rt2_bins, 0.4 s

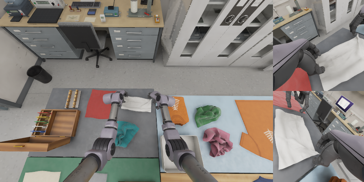R 535 -149 837, 0 9 -100, 83 56 5, 40, tips 15 19 124, 23 74 125, 5 74 126, -11 40 66, -27 37 59. L 546 86 859, -16 -26 -95, -96 25 9, 40, tips 15 -19 124, 23 -74 125, 5 -74 125, -11 -40 67, -27 -38 59. Base. Camera 220 -2 1737, 41 -1 -91, -3 -100 0

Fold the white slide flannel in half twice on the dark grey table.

0 123 126 145 135 130 110 148 128 128 128 128 128 128 128 128 128 128 128 128 128 128 128 128 128 128 128 128 128 148 128 128 128 128 128 128 128 128 128 128 128 128 128 128 128 128 128 128
